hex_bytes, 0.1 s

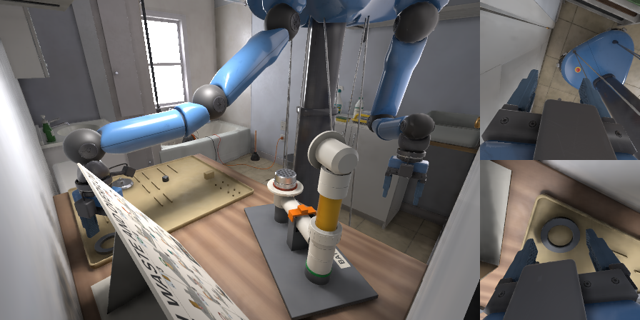R -325 380 440, -1 100 -3, -97 0 25, 82. L 507 393 619, -3 99 -11, -77 5 64, 70. Base. Camera 1268, 0 39 92, 100 1 0

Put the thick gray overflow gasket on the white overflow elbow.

7FF7FF84C8008008002AD800800800800800800416800800800
